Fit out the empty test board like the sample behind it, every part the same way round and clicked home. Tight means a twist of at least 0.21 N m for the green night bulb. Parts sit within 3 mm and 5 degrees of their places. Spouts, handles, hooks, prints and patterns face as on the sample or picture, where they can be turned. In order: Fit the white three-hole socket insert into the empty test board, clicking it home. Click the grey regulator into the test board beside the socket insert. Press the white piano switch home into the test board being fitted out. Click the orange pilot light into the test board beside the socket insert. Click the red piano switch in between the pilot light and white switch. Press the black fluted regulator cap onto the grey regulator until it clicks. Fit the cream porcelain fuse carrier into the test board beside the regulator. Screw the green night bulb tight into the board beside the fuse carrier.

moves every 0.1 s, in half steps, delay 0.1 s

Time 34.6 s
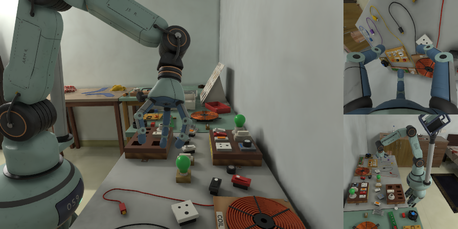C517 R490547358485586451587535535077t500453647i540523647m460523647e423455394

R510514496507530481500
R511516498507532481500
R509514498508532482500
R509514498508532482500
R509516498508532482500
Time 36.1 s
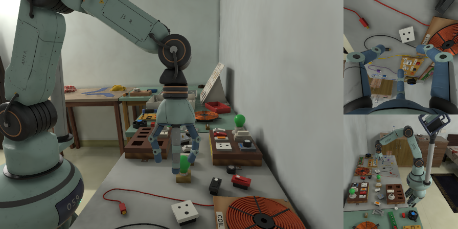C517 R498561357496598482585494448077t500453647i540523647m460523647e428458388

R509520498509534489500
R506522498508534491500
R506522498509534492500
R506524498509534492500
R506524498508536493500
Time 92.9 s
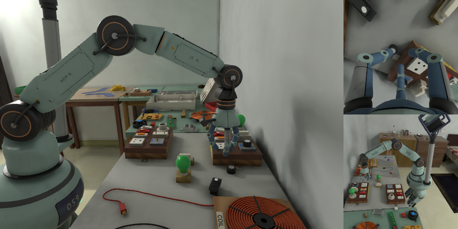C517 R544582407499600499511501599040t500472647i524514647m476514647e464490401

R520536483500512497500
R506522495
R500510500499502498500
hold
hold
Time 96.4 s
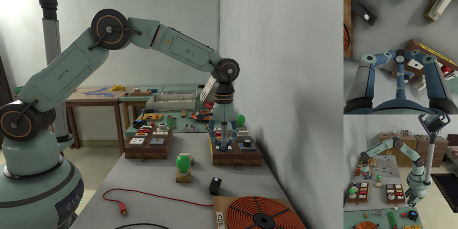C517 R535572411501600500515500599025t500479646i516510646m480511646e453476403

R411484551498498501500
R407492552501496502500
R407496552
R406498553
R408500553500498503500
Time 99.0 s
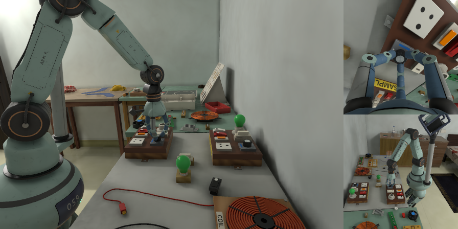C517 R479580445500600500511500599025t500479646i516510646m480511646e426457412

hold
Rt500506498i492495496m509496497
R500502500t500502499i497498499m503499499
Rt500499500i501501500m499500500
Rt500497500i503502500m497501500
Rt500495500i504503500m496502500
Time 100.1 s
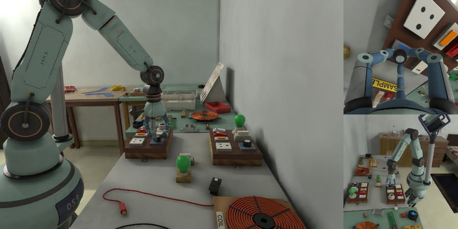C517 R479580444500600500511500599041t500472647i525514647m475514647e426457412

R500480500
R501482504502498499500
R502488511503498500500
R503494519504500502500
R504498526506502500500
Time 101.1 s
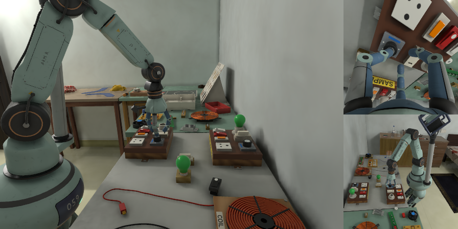C517 R480578451501600505510495599041t500472646i525514647m475514647e426458413

R500524497
R500526500
R500528503t500496503
R501528504t500494504
Rt500493505
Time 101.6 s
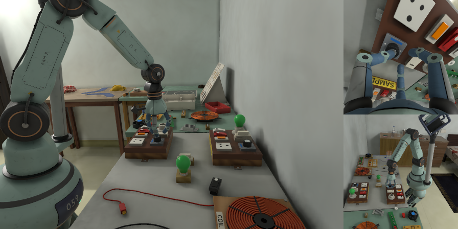C517 R480578450501600503510497599038t500476643i525514647m475514647e427458413

Rt500492506
Rt500491506
Rt500491505i499500500
R501518504t500497502i495497498m505497498
R503506503t500501501i490494497m510495497
R510488496t500504500i489493496m511494496
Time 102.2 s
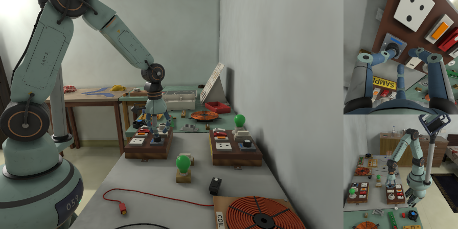C517 R480578450501600503510497599035t500475644i522513646m477513646e426458413

R522470483t500505499i492495497m509495497
R542470460500500500500t500496502i507504503m493504503
R559482443
R568496435497500500500
R570502434494500500500
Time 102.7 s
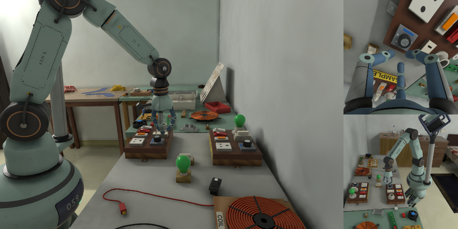C517 R490573441501600504510496599035t500474646i522512646m478513646e429459409

R565512438i501501500m499500500
R562524441494500500500
R549538452
R533548468
R518542484
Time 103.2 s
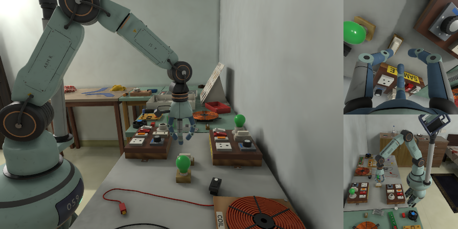C517 R507581425500600500510500599038t500473647i523514647m476513647e441466407

R505528493
R500514500499500498500
hold
hold
R500500500
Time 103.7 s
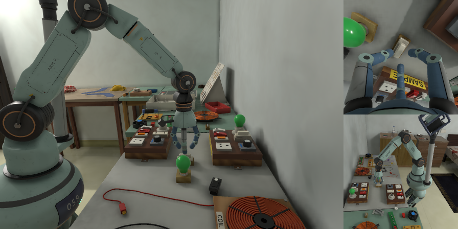C517 R508584424500600499510501599038t500473647i523514647m476513647e443467407

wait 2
R499512498
R497526500
R499530498
R499528498
R500520500
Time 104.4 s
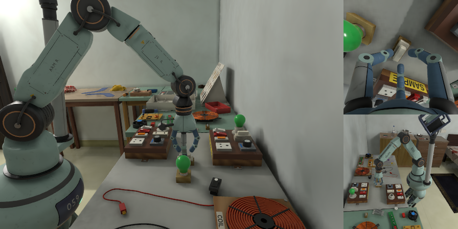C517 R507589424500600499510500599038t500473647i523514647m476513647e446469408

R498512501
hold
Rm500501500
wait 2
Rt500506500i495497500m509496501
hold
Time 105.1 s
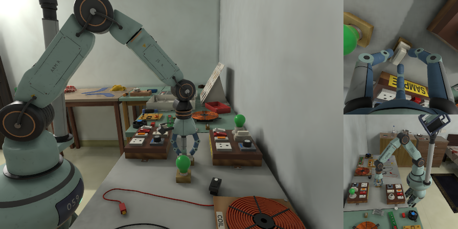C517 R507591424501600500510500599038t500473647i523513647m476513646e446470408

Rt500506500i495497500m505498500
Rt500505500i495497500m505498500
Rt500503499i497498499m505498498
Rt500505497i494496496m509495496
Rt500508496i490493494m511494494
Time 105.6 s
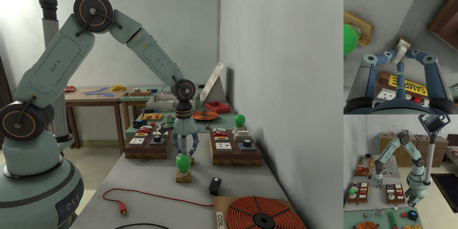C517 R507591424501600500510500599024t500479647i517511647m484509646e446470408

Rt500508496
R500494500t500509497i492492496m505496498
R500484500i494491496m503496499
R498464501i495495497m505494497
R498440504i496497498
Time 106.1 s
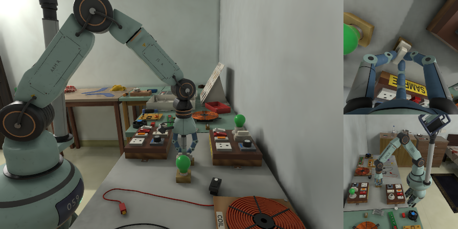C517 R507589424500600499510500599015t500481646i512508644m490508644e444468407

R490426516
R479422534
R468432552
R457450566
R449470576
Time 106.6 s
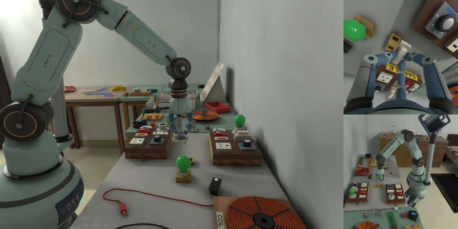C517 R500570435501600499510501599014t500481646i510509644m491508644e433460409

R446486581
R447498583t500508496i498497499m504493497
R448506580
R449512576
R456520568
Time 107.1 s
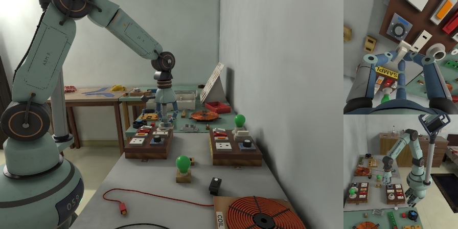C517 R487569455501600499510501599014t500481646i510509644m491508644e427459416

R468524549
R481524527
R492516509
R498508501
hold
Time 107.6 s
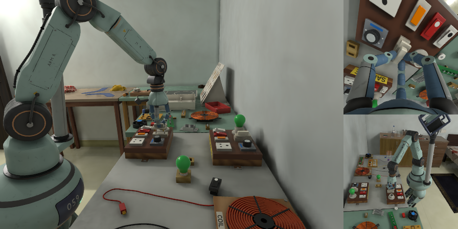C517 R482574464501600499510500599014t500481646i510509644m491508644e428460420

R500500500t500509496i499497499m504492496
hold
hold
R504506502495498504500
R507510502491498505500
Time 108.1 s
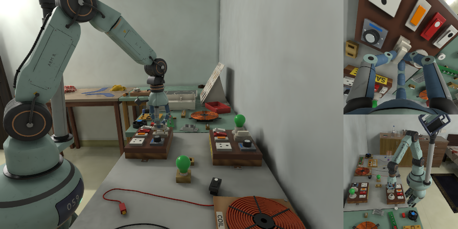C517 R482575464500600498510502600014t500481646i510509644m491507644e429461420

R507512502494498502500
R503514500
R502514499
R500514500i500498500m504491497
R500516500
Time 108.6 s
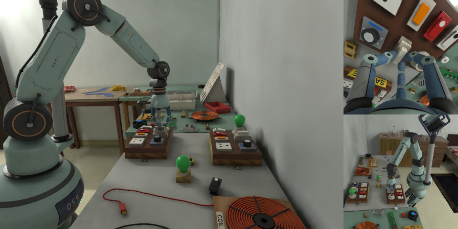C517 R483578464499600496509504600014t500481646i510509644m491507644e432463423

R500518500
R500518500
R500522500
R500526500t500508497i496496498m504496498
R499530498
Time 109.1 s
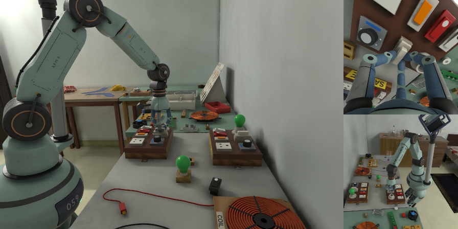C517 R483580464499600496509504600013t500481645i510508643m491507643e433464423

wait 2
Rt500506498i498497499m503497499
Rt500502500i499499500m501499500
Rt500499500i501500500m499500500
Rt500496501i503502501m497502501
R500528500t500494501i505503501m495503501
Rt500480502i520510504m479511504
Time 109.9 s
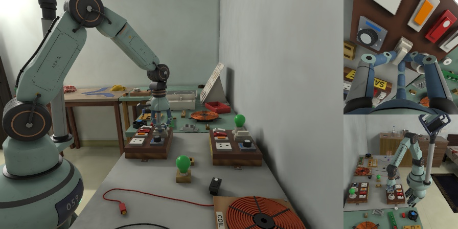C517 R483580464499600496509505600014t500481643i511509641m490508641e433464423

Rt500473503i528514505m471515505
Rt500471503i533516506m466517506
Rt500493501i537518508m462519508
R498520501498500501500t500504500i538518507m461519507
R500520503t500507500i537518506m462519506
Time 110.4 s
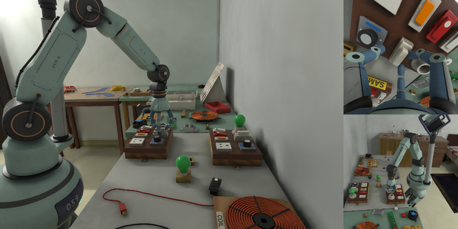C517 R483580464499600496509504600064t500458647i526514640m457524646e433464423

R497512503i535518505m486507502
R497492500497498500500t500502500i519511503m511494500
R502456487499492498500i488495500m518491500
R511442470502486499500i480490500m514493500
R520456440501472502500i483491500
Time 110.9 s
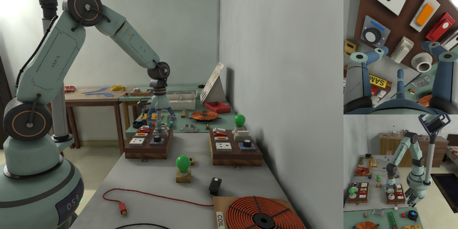C517 R484574461499600496503504600072t500461647i543524647m463521647e430461420

R530480416501460502500
R534494405501452502500i496498500
R532498403501448502500
R534500402503442500500
R534500402502440499500
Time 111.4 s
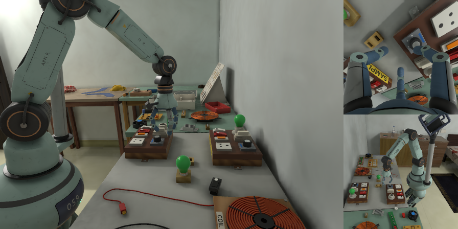C517 R492572436499600498458502591063t500461647i535520647m465520647e429458409

R534502402502440499500
R532504400500440500500
R532506403500444500500
R532508406500450500500
R529516414500458500500
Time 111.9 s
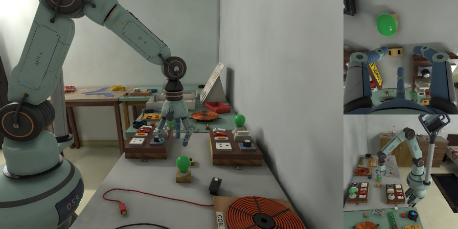C517 R500573409499600499418500557063t500461647i535520647m465520647e432459400

R525520428499468498500
R516524454499480498500
R507520478499490498500
R502512493500496500500
hold
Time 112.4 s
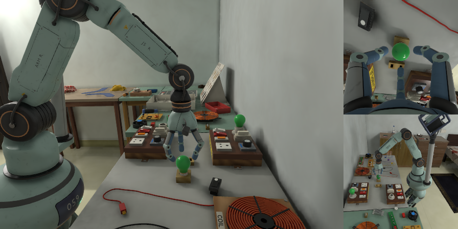C517 R504578398500600499409500542063t500461647i535520647m465520647e437462397

hold
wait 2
R500514500
R500528500
R500532500
R500530500
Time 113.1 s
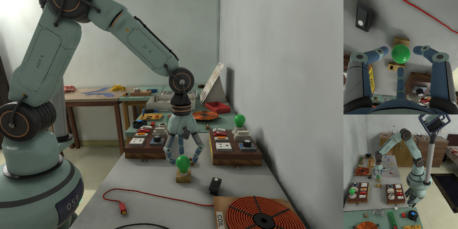C517 R504582398500600499409500542063t500461647i535520647m465520647e439464397

R499522498
R499510498
R498504501
hold
hold
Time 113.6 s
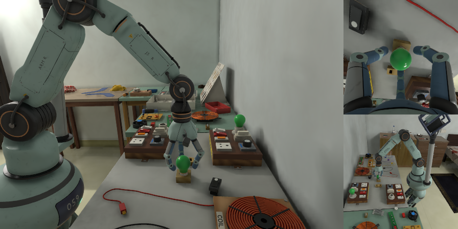C517 R504585398500600499409500542063t500461647i535520647m465520647e441465397

hold
Rt500512500i489494500m511494500
hold
Rt500511500i489494500m511494500
Rt500503499i495497498m505497498
Rt500507497i491495496m509495496
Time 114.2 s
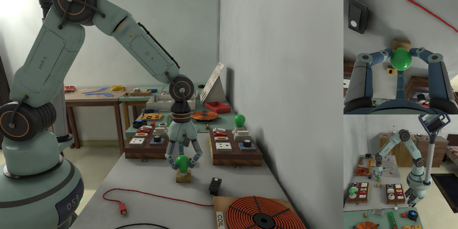C517 R504585398500600499409500542042t500472647i525515647m475515647e441465397

Rt500511496i486492494m514492494
R500494500t500511496
R500482500
R500460503499496498500
R500434506500490500500
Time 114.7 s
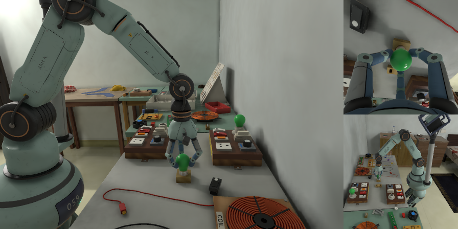C517 R504583398500600499409500541039t500473646i524514646m476514646e438463397

R496420520500486500500
R490416540500480500500
R484426564500474500500
R479444582501470502500
R475464593501468502500
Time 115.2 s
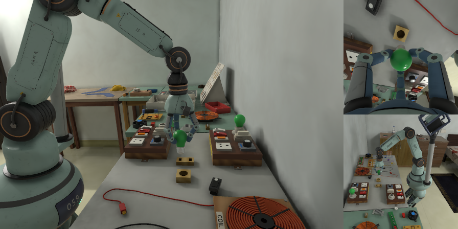C517 R501562409501600499403501524039t500473646i524514646m476514646e426456400

R476482598501468502500
R475492599500466500500
R473498603500464500500
R473500603501464502500
R474502602501464502500
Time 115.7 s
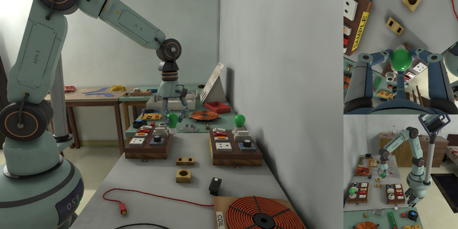C517 R494558439501600498401500488039t500473646i524514646m476514646e425456408

R474502602503464500500
R474502602503466500500
R473502600501470502500
R473506600501472502500
R475512593502474499500
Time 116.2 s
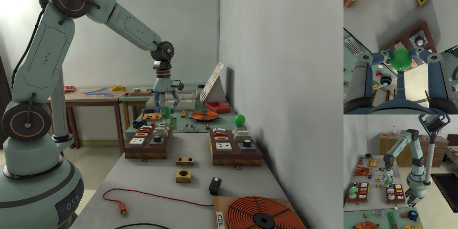C517 R488559464500600498408500461039t500473646i524514646m476514646e427459419

R477520586502478499500
R483524565501486502500
R492524536501492502500
R498518515
hold
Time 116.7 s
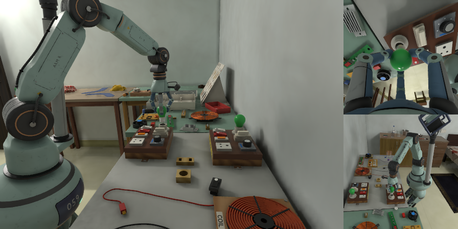C517 R484564481501600499415500447039t500473646i524514646m476514646e430464427

hold
hold
hold
hold
R500506500
R502512499501498502500
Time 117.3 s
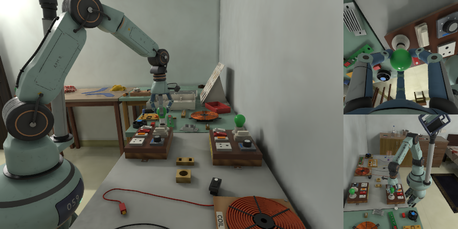C517 R484565481501600499415500447039t500473646i524514646m476514646e430464427

R502514499
R502516499
R500516500
R500516500
R499514498
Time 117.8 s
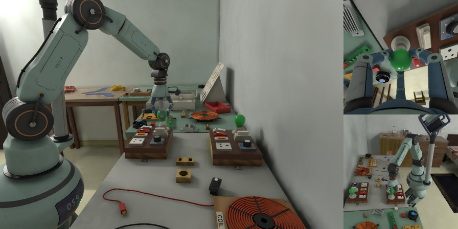C517 R484570481500600500415500447039t500473646i524514646m476514646e431465428

R499512498500502497500
hold
R499502498500500500500
hold
hold
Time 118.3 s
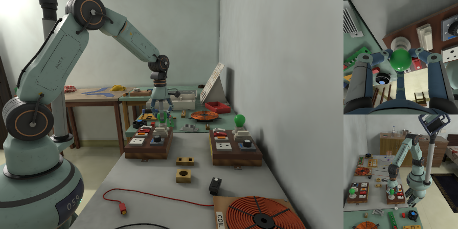C517 R484571481501600500415501447039t500473646i524513646m476513646e431465428

R499502498500524500500
R499502498500554500500
R499502498500582500500
R499502498500600500500
R500502500500608500500
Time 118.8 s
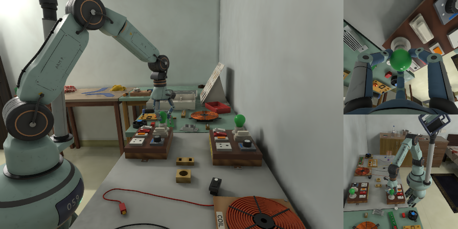C517 R484571481501600500400501501039t500473646i524513646m476513646e431465428

R500500500500608500500
R500500500500608500500
R500500500501610502500
R500500500501608502500
R500500500500610500500
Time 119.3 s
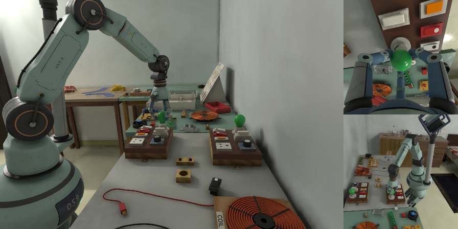C517 R484571481501600500458500591039t500473646i524513646m476514646e432465428

R500500500500610500500i488494495m512492495
R500500500500608500500
R500500500500608500500
R500500500500610500500
R500500500500610500500
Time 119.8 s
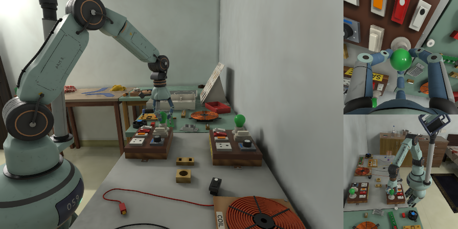C517 R484571481501600500556500583039t500473646i524513646m476514646e431465428

R500498500501610502500
R502498499501608502500
R502498499500610500500
R500498500500608500500
R500498500500608500500
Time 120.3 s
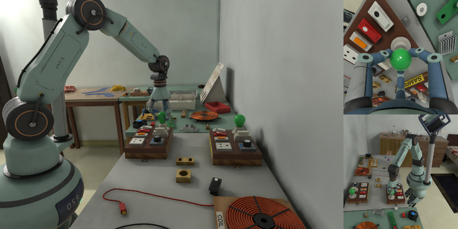C517 R484572481501600500600499505039t500473646i524513646m476514646e432465429

R502498499500608500500
R500498497500610500500
R499498498500610500500
R500498500500610500500
R500496497500608500500
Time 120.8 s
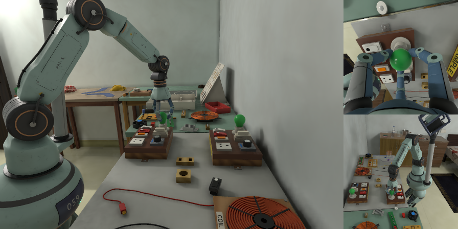C517 R484572481501600500555499416039t500473646i524513646m476514646e432465429

R500496497500608500500
R499496498500610500500
R499496498500608500500
R499496498500590500500
R499496498500566500500
